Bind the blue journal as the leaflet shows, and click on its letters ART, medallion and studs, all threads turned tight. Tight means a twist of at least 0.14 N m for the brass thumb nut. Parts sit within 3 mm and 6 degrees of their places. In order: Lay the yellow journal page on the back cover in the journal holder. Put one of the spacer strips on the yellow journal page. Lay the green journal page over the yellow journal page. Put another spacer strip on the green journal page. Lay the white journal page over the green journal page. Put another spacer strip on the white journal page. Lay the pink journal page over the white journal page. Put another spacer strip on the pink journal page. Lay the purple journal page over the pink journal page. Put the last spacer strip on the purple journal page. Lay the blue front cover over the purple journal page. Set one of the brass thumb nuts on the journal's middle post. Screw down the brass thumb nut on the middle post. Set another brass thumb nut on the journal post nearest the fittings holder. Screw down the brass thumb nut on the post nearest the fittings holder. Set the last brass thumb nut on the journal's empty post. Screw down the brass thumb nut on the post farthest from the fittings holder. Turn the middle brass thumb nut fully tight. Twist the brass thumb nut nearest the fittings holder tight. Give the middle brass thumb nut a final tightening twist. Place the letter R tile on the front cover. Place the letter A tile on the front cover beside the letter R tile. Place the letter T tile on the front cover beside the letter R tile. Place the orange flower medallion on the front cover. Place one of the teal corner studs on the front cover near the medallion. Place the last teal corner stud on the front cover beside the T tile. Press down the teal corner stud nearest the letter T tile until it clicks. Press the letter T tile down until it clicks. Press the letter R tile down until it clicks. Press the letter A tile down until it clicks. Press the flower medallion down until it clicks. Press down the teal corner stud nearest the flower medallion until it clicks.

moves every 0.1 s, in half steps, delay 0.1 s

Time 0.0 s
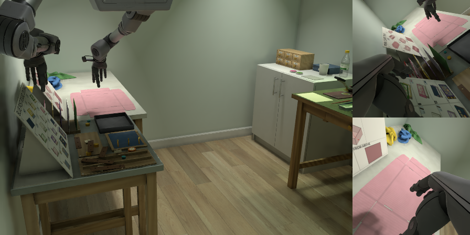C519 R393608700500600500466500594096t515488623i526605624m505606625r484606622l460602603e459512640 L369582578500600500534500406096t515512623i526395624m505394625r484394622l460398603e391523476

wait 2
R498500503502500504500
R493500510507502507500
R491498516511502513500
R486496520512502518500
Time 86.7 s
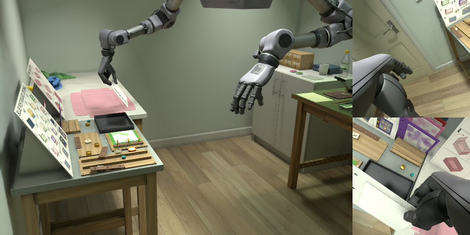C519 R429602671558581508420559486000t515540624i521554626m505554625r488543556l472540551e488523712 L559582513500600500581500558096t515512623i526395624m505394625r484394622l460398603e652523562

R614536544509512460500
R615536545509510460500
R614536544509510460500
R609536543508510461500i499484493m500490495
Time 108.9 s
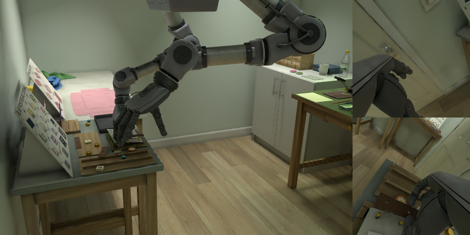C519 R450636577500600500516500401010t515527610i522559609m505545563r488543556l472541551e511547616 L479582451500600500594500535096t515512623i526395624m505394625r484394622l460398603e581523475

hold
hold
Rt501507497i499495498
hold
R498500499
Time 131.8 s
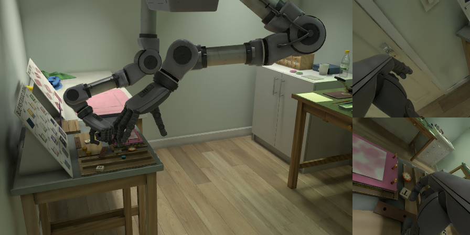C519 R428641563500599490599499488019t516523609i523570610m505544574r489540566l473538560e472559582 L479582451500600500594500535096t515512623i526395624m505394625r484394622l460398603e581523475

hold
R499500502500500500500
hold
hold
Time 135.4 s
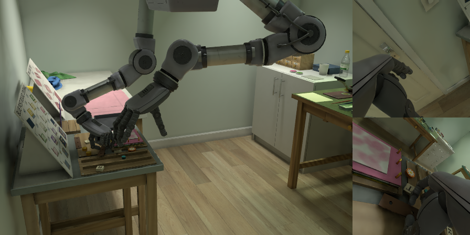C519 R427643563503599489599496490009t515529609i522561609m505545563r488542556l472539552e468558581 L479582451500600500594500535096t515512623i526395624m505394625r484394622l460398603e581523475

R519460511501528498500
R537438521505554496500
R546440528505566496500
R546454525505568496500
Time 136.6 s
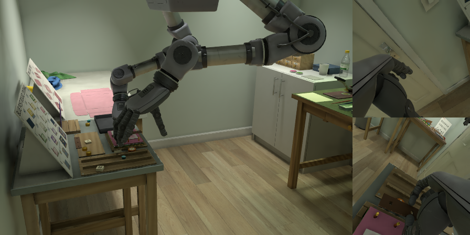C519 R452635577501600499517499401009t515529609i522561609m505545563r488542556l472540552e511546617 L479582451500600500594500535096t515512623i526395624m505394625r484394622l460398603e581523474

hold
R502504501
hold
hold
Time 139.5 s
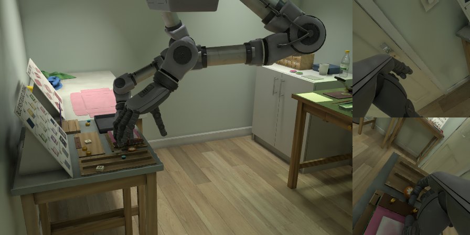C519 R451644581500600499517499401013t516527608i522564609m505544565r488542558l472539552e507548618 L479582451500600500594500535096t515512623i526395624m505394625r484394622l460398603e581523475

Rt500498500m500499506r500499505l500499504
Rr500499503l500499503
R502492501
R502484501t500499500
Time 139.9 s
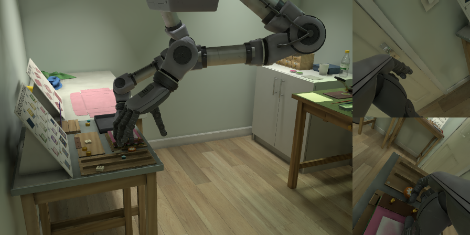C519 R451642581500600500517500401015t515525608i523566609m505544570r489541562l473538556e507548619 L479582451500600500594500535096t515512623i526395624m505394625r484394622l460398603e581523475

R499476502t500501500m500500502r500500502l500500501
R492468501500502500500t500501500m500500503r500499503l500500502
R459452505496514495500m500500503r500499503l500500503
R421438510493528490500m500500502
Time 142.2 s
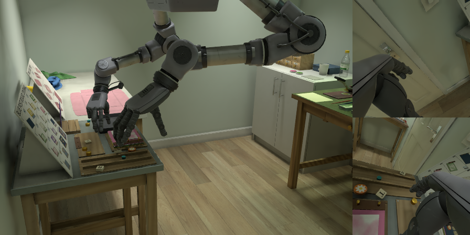C519 R425625584510599490484492402096t515489623i526604625m505607626r489540566l473537559e490546636 L479582451500600500594500535096t515512623i526395624m505394625r484394622l460398603e581523475

Rt500499500
B498497500
B492489500
B484478499
B476467499
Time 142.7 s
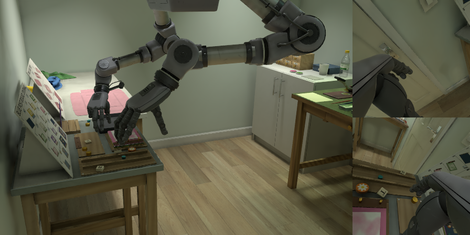C519 R427626591510599490484491402096t515488623i526604625m505607626r489540566l473537559e492546641 L481581459500600500594500535096t515512623i526395624m505394625r484394622l460398603e583523480

B469458498
B466454498
B464452498
B464452498
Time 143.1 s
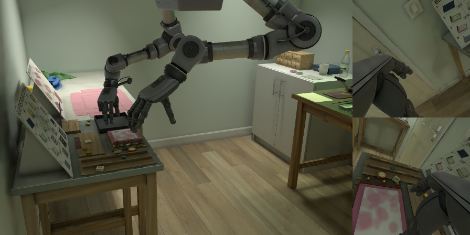C519 R433625613510599490483492402096t515488623i526604625m505607626r489540566l473537559e499546664 L486581480500600500594500535096t515512623i526395624m505394625r484394622l460398603e589523503

B468457498
B474464499
B481474499
B489485499
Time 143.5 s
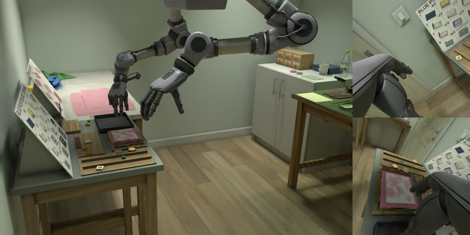C519 R439625634510599490483492402096t515488623i526604625m505607626r489540566l473537559e505546684 L492582500500600500594500534096t515512623i526395624m505394625r484394622l460398603e594523522

hold
hold
hold
hold
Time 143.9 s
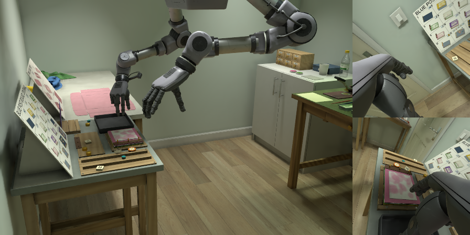C519 R439625634510599490482491402096t515488623i526604625m505607626r489540566l473537559e506546685 L492581501500600500594500534096t515512623i526395624m505394625r484394622l460398603e595523523

hold
R486496502498506499500t500503501i500499500m500499500
R469492505498510496500t500506502i500496501m500495500
R455488508496514495500t500509501i499493500m500492500
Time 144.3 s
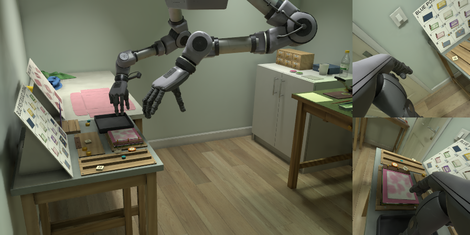C519 R436625635511599488479491403096t515490624i525599626m505605625r489540566l473537559e503546686 L492582501500600500594500534096t515512623i526395624m505394625r484394622l460398603e595523523

R448484507495518494500t500510501i499493499m500490500
R446484511495520494500t500510500m500490500
R443484511495522494500t500510500i499494499m500489500
R444484509496522492500t500509500i499492500m500489500
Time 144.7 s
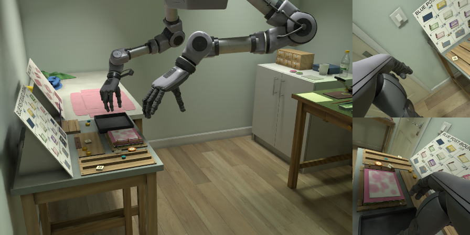C519 R425621637514598483464489407073t515504625i525591625m505592625r489540566l473537559e495545690 L492582501500600500594500534096t515512623i526395624m505394625r484394622l460398603e595523523

R445484508496520492500t500510500i499490500m500489500
R444484509495520494500t500509500i499490500m500489500
R444484509495520494500t500509500i499490500m500489500
R444484509496520495500t500509500i499490500m500489500
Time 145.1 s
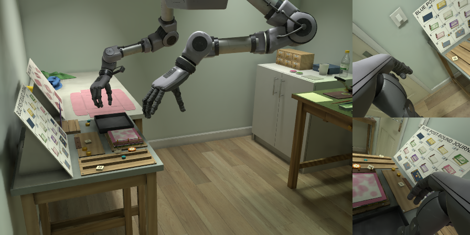C519 R412618638516596477449488415048t515515625i523578625m505577626r489540566l473537559e487544691 L492582501500600500594500534096t515512623i526395624m505394625r484394622l460398603e595523523

R445486508495520494500t500509500i499489500m500489500
R447486509495520494500t500510500i499489500m500489500
R444484509495520494500t500510500i499494500m500494500
R444484509495520494500t500505500i499495500m500495500
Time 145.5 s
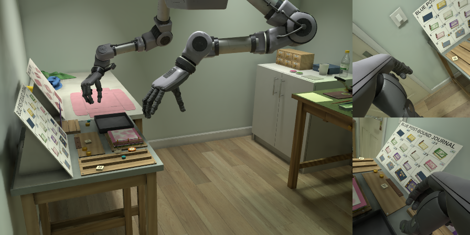C519 R399614640517594469435487425022t515528625i522565626m505564626r489540566l473537559e480544691 L492582501500600500594500534096t515512623i526395624m505394625r484394622l460398603e595523523

R445484508496520495500t500505500i500496500
R445484508497520493500t500504498i500496499m500497499
R444484509496522492500t500503500i500498500m500499500
R444484509495522494500t500501500
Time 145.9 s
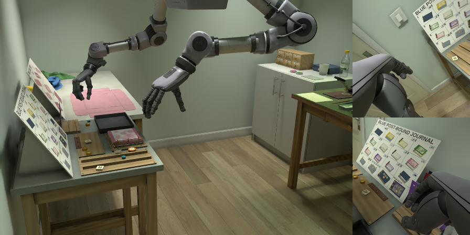C519 R388611642517592465425489435014t515532624i522561625m505561625r489540566l473537559e473544689 L492582501500600500594500534096t515512623i526395624m505394625r484394622l460398603e595523523

R446484511495520494500
R447484509495520494500
R444484509495520494500
R444486509497520493500
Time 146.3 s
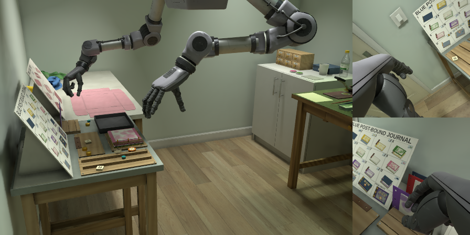C519 R375607644516589457414491449015t515532625i522561626m505562626r489540566l473537559e465544687 L492582501500600500594500534096t515512623i526395624m505394625r484394622l460398603e595523523

R444484509497520493500
R445484508495522494500
R448486507495520494500
R462490505496514495500
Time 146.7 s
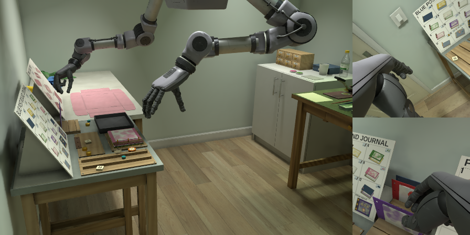C519 R363603645514587452407494463014t515532625i522561626m505562626r489540566l473537559e458543683 L492582501500600500594500534096t515512623i526395624m505394625r484394622l460398603e595523523

R478494504500508497500
R490498503500504500500
hold
hold
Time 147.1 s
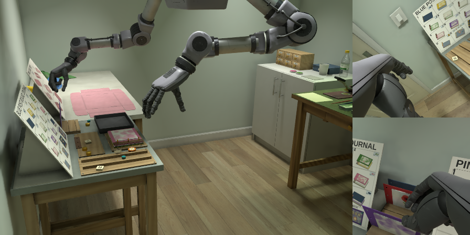C519 R361603646513586451406495465014t515532625i522561626m505562626r489540566l473537559e456543682 L492582501500600500594500534096t515512623i526395624m505394625r484394622l460398603e595523523

hold
hold
hold
R501500498
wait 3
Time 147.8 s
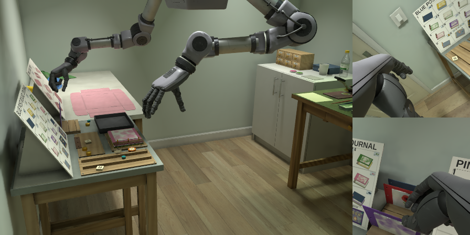C519 R361603646513586451406494465014t515532625i522561626m505562626r489540566l473537559e456543682 L492582501500600500594500534096t515512623i526395624m505394625r484394622l460398603e595523523

R497524498
R492548497
R491556496
R492552497
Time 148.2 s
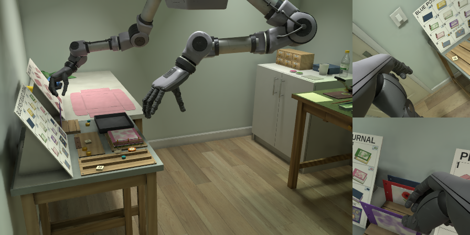C519 R360611645513586451406494465014t515532625i522561626m505562626r489540566l473537559e452544676 L492582501500600500594500534096t515512623i526395624m505394625r484394622l460398603e595523523

R496546499
R498542499
R498530499
R498518499
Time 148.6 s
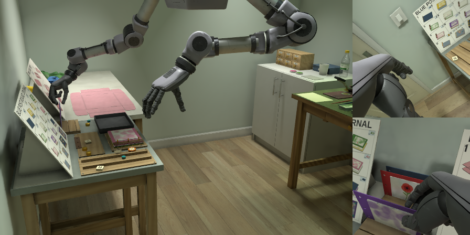C519 R360620645513586451406494465014t515532625i522561626m505562626r489540566l473537559e447544671 L492582501500600500594500534096t515512623i526395624m505394625r484394622l460398603e595523523

hold
R500504500
hold
R500500500t500504500i500495500m500496500
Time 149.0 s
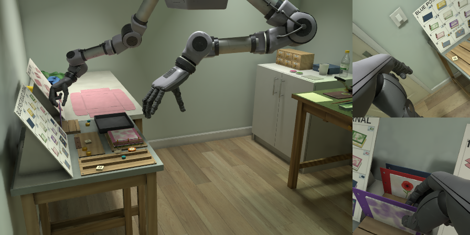C519 R360621645513586451406494465014t515532625i522561626m505562626r489540566l473537559e446543670 L492582501500600500594500534096t515512623i526395624m505394625r484394622l460398603e595523523

Rt500506500i499494500m500494500
Rt500506500i499494500m500494500
Rt500506500i499493500m500494500
Rt500505500i500496500m500494500
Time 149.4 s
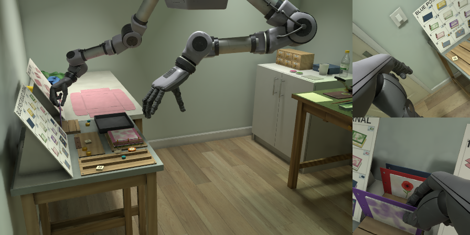C519 R359621645513586451406494465002t515538625i521555627m505555626r489540566l473537559e446543670 L492582501500600500594500534096t515512623i526395624m505394625r484394622l460398603e595523523

Rt500505498i500496498m500497498
Rt502515494i499492496m500494496r500501498l500501498
Rt503525488i499490494m500490493r500500497l500500497
Rt503527488i499489494m500490494r500500497
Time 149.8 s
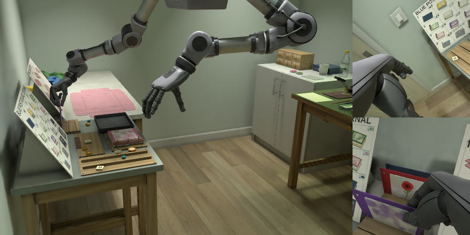C519 R359621645513586451406494465000t515539624i521553626m505553625r489540564l473538557e446543670 L492582501500600500594500534096t515512623i526395624m505394625r484394622l460398603e595523523

Rt503527488i499486493m500488494r500500497l500500498
Ri499485494r500500497l500500498
Rr500500497l500500498
hold
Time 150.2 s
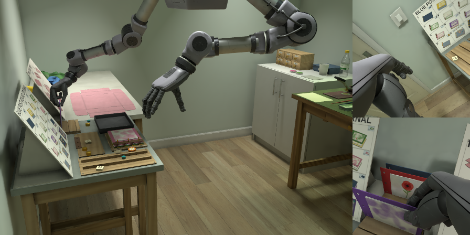C519 R359621645513586451406494465000t515540624i521554626m505554625r489540560l473537554e446543670 L492582501500600500594500534096t515512623i526395624m505394625r484394622l460398603e595523523

Rt504526489r500501497l500501498
hold
R499498502
Ri499484493r500501498l500501498
hold
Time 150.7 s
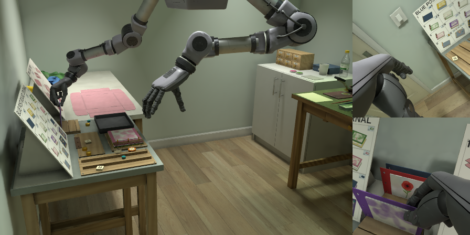C519 R359621645513587452406494465000t515540624i521554626m505554625r488541557l473538553e446543670 L492582501500600500594500534096t515512623i526395624m505394625r484394622l460398603e595523523

R499500502
hold
R500498500
R502488501
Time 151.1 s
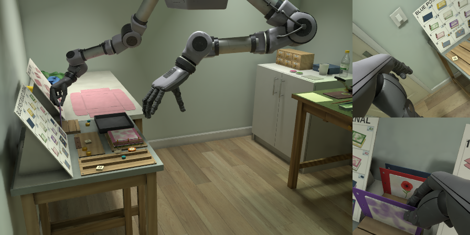C519 R359621645513586451406494465000t515540624i521553626m505554625r488542556l472539551e446543670 L492582501500600500594500534096t515512623i526395624m505394625r484394622l460398603e595523523

R502474501499502502500
R503454502
R504434501
R504418501
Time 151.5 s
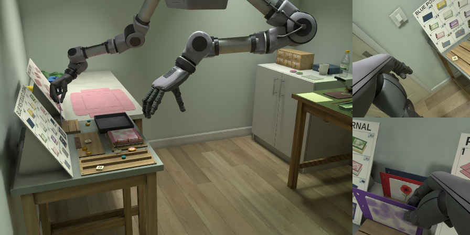C519 R360613645512586451406494466000t515540624i521554626m505553625r488542556l472539551e453544677 L492582501500600500594500534096t515512623i526395624m505394625r484394622l460398603e595523523

R506412502
R506408502
R506410502
R504432501
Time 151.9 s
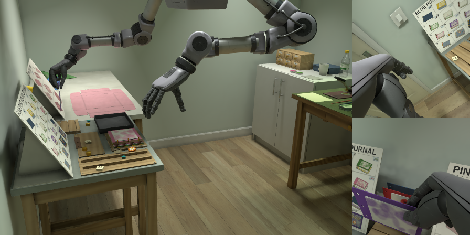C519 R361592646511587451406494466000t515540624i521554626m505553625r488542556l472539551e458540688 L492582501500600500594500534096t515512623i526395624m505394625r484394622l460398603e595523523

R502458501
R500482500
hold
hold
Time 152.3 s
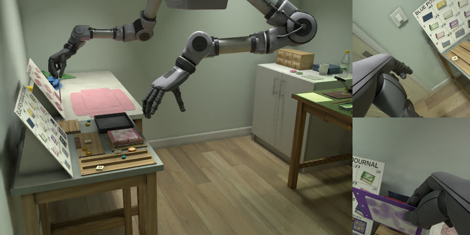C519 R361586646512586451406494466000t515540624i521554626m505553625r488542556l472539551e458538691 L492582501500600500594500534096t515512623i526395624m505394625r484394622l460398603e595523523

hold
R526512511502504487500
R554526524506510470500
R581540535508514457500
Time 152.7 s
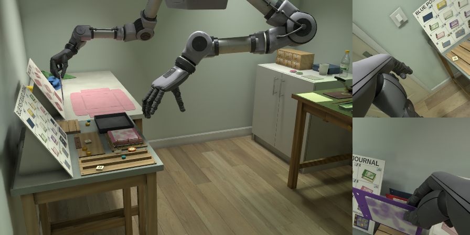C519 R367589648519586452405504469000t515540624i521554626m505553625r488542556l472539551e461537693 L492582501500600500594500534096t515512623i526395624m505394625r484394622l460398603e595523523

R594548540510518451500
R601552545511520446500
R602552543512518445500
R604552544512518445500
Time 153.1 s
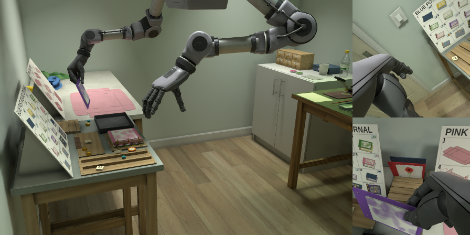C519 R390599658545577454411543485000t515540624i521554626m505553625r488542556l472539551e469535700 L492582501500600500594500534096t515512623i526395624m505394625r484394622l460398603e595523523

R596550541511518449500
R571538531508512461500
R542522517505506476500t505526488r500501500l500501500
R516508509503502490500
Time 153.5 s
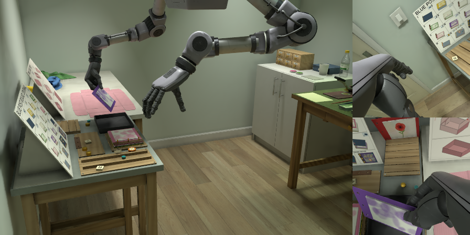C519 R406607664561565454426567496000t515540624i521554626m505553625r488542556l472539551e473534701 L492582501500600500594500534096t515512623i526395624m505394625r484394622l460398603e595523523

R505502503
R500500500
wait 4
R498500499
hold
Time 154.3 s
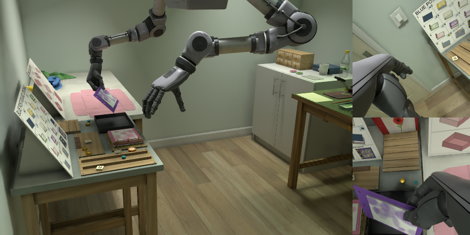C519 R407607665561564454427568497000t515540624i521554626m505553625r488543556l472540551e473534701 L492582501500600500594500534096t515512623i526395624m505394625r484394622l460398603e595523523

Rm500489495
hold
hold
B501502503
